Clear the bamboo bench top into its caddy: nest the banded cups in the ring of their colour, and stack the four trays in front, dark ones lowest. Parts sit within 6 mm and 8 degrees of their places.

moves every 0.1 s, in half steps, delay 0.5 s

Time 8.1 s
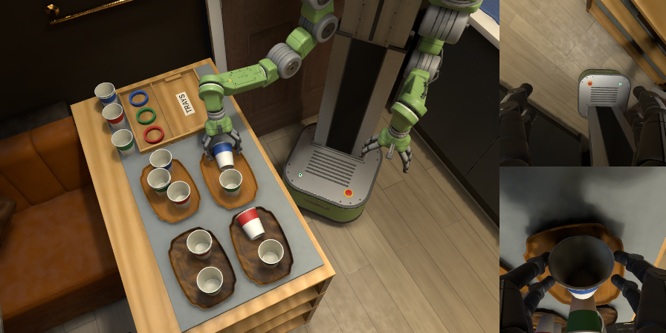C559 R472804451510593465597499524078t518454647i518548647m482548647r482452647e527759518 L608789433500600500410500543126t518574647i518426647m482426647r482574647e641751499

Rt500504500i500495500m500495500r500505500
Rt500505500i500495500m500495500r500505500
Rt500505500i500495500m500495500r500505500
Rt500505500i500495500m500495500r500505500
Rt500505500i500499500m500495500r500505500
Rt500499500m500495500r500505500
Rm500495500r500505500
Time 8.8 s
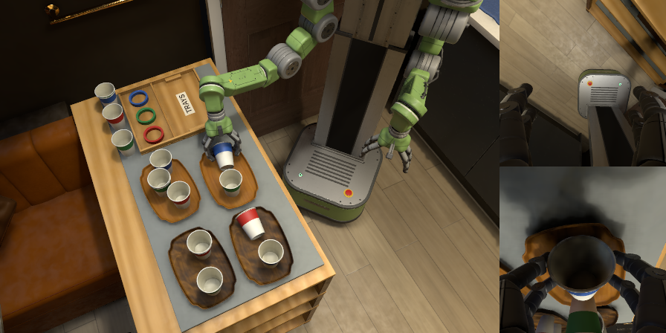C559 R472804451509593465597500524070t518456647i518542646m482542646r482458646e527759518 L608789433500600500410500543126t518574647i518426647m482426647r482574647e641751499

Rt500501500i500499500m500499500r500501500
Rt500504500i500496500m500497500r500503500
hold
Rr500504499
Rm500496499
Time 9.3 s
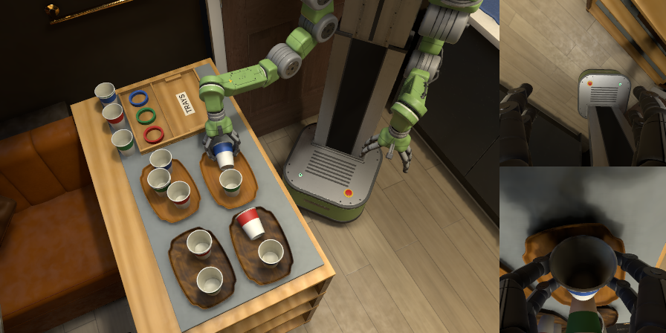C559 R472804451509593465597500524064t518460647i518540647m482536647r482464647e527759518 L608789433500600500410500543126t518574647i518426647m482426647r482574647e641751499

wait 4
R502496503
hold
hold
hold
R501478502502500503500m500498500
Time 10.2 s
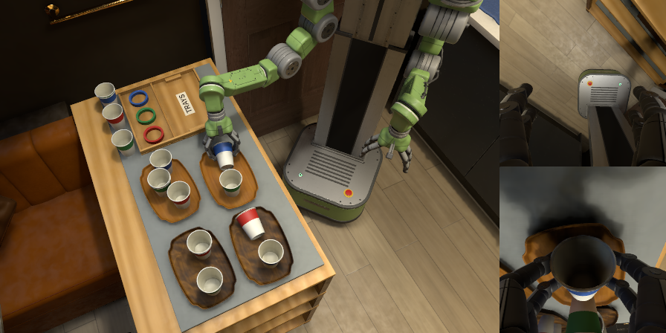C559 R472804451509593465597500524061t518462647i518539647m482535646r482466646e527759518 L608789433500600500410500543126t518574647i518426647m482426647r482574647e641751499

R498456504506498506500
R480440517514494512500
R461438532523492519500m500497500r500502500
R444450547527490521500
R431468557528490523500
R425484561529490522500
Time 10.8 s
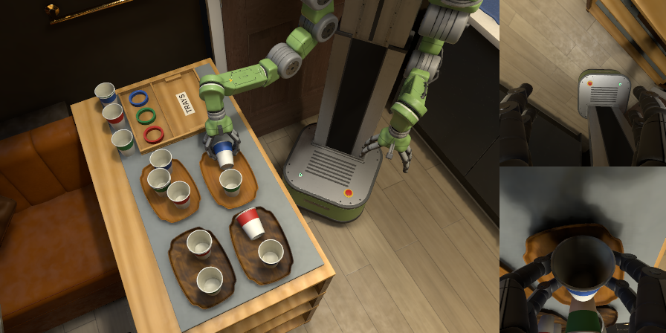C559 R472802451508594466597500524060t518462647i518539647m482534646r482466646e527759518 L608789433500600500410500543126t518574647i518426647m482426647r482574647e641751499

R424492564531490521500
R424496564531490521500
R424498564531490521500
R424500564531490521500
R424500564533490520500
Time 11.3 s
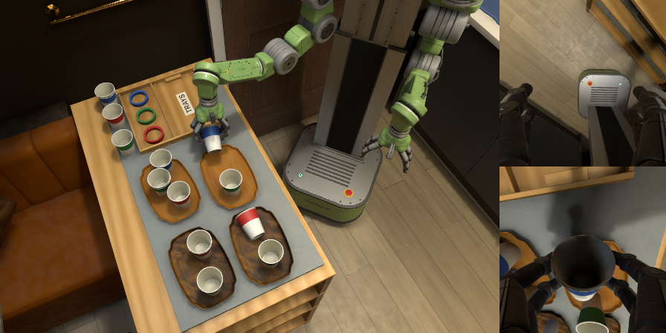C559 R459789461494599484594511532060t518463647i518538647m482534647r482466646e522750514 L608789433500600500410500543126t518574647i518426647m482426647r482574647e641751499

R424500564533490520500
R423500562533490520500
R423500562533490520500m500498500
R424502564534490517500
R424502564534490517500
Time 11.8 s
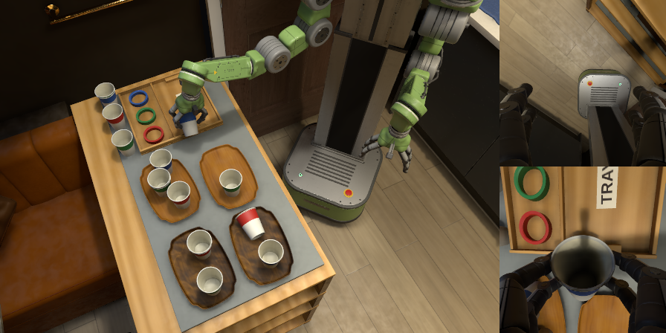C559 R438788478476597510588517545060t518463647i518538647m482534647r482466646e516746512 L608789433500600500410500543126t518574647i518426647m482426647r482574647e641751499

R424502564534492517500
R424502564534492517500
R424502564535492516500
R424502564535492516500
R426502560534492515500
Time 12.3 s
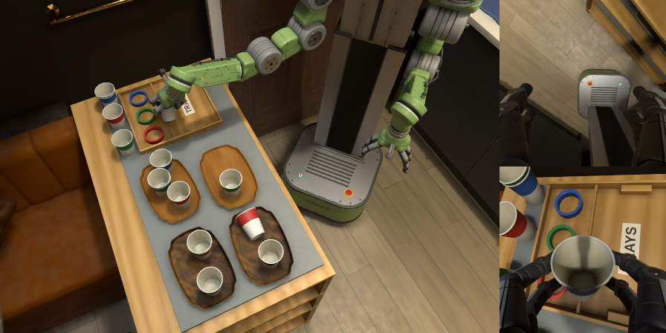C559 R416788496459584535580515558060t518463647i518538647m482534647r482466646e508746511 L608789433500600500410500543126t518574647i518426647m482426647r482574647e641751499

R441502549528494511500
R457500537520496509500
R479500519511498507500
R495498508
hold
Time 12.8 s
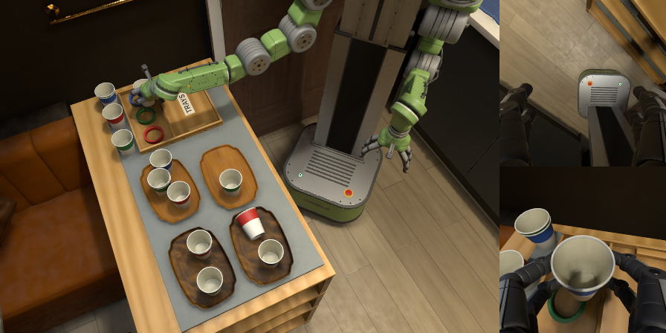C559 R394788513446563556575506566060t518463647i518538647m482534647r482466646e499747510 L608789433500600500410500543126t518574647i518426647m482426647r482574647e641751499

R503498501500498500500
hold
hold
R501514502
R503530501503500501500
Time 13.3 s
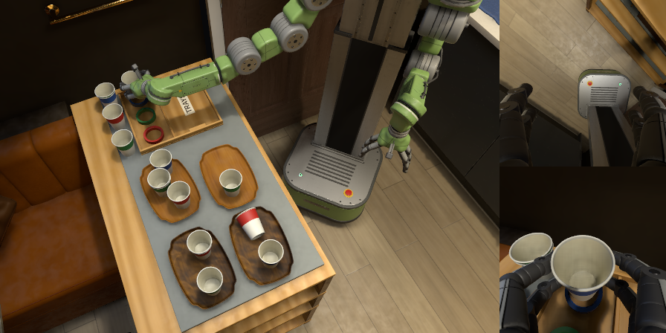C559 R384788521441550563573500569060t518463647i518538647m482534647r482466646e492746510 L608789433500600500410500543126t518574647i518426647m482426647r482574647e641751499

R503534501504500500500
R502530499
R503526501502500499500
R503520501
R503508501t500501500i500499500m500499500r500501500
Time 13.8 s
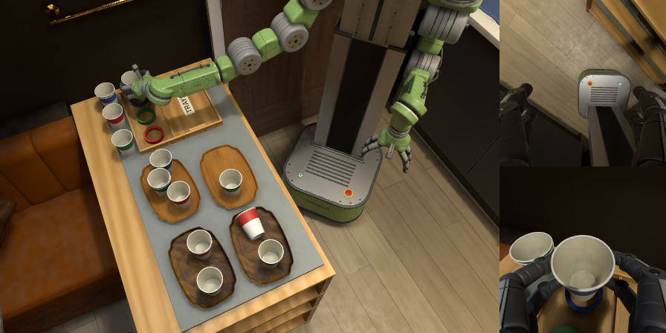C559 R384790521440550563572500569060t518463647i518538647m482534647r482466646e492746511 L608789433500600500410500543126t518574647i518426647m482426647r482574647e641751499

Rt500499500i500501500m500501500r500499500
R503498501t500498500i500502500m500502500r500498500
Rt500497500i500503500m500502500r500498500
Rt500497500i500503500m500503500r500497500
Rt500494500i500506500m500507500r500493500
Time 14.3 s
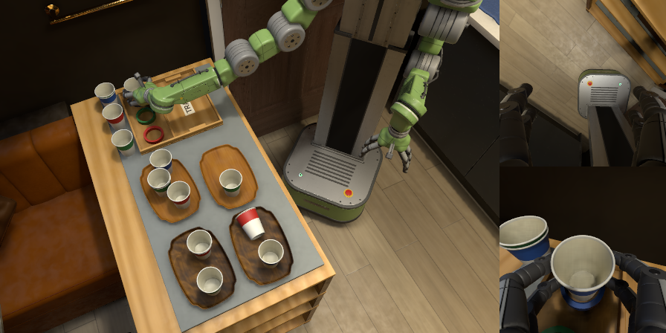C559 R384798521441548564572497569060t518463647i518538647m482534647r482466646e490747509 L608789433500600500410500543126t518574647i518426647m482426647r482574647e641751499

Rt500490500i500510500m500513500r500487500
Rt500491500i500509500m500513500r500488500
hold
Rr500496500
hold
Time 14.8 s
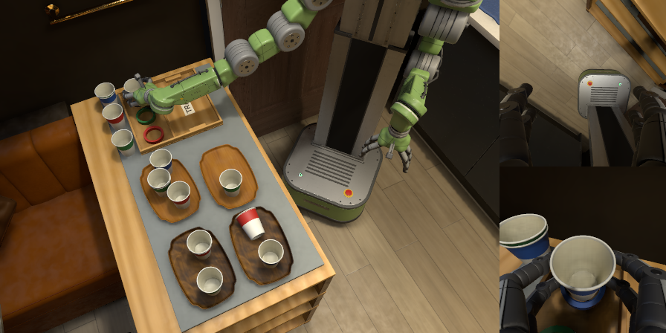C559 R384799521441548564572497569066t518459647i518541647m482537647r482463646e490747509 L608789433500600500410500543126t518574647i518426647m482426647r482574647e641751499

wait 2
R511476491
R521454481
R537438464495502499500
R552436446490502494500
R561454431485502490500
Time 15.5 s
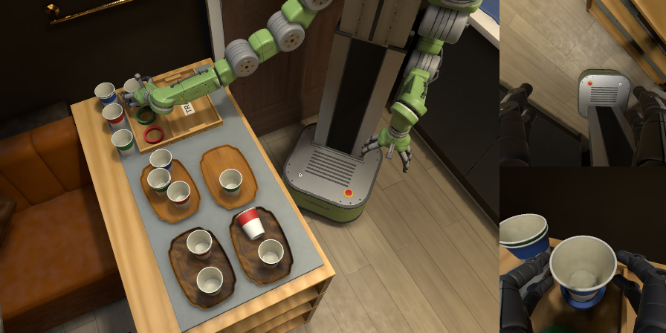C559 R384799521441548564572497569085t518450647i518551647m482550647r482450647e490747509 L608789433500600500410500543126t518574647i518426647m482426647r482574647e641751499

R567476421481502488500
R569488417480504486500
R569492417480504486500
R570494414478504487500
R571494416478504487500
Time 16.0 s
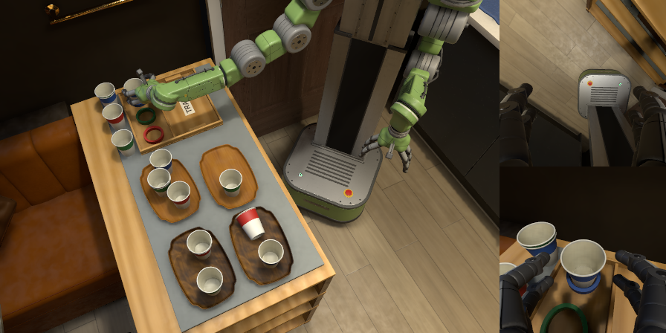C559 R391787513442552562573499569085t518450647i518551647m482551647r482450647e497747508 L608789433500600500410500543126t518574647i518426647m482426647r482574647e641751499

R569494417480504486500
R571496416479504484500
R571498416479506484500
R569498417479506484500
R569496417480504486500
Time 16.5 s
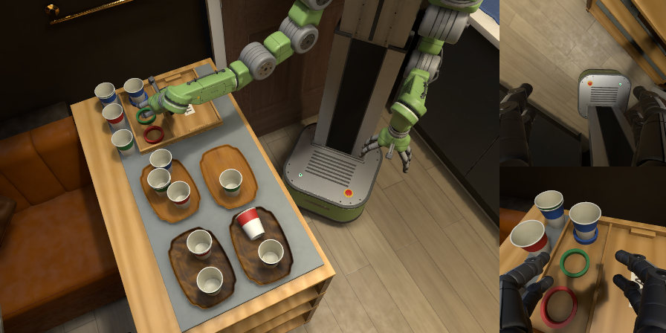C559 R409784491450569552574503567085t518450647i518551647m482551647r482450647e504744502 L608789433500600500410500543126t518574647i518426647m482426647r482574647e641751499

R569494417480504486500
R569496417479504484500
R569498417479504484500
R569496417480504486500
R569496420480506486500
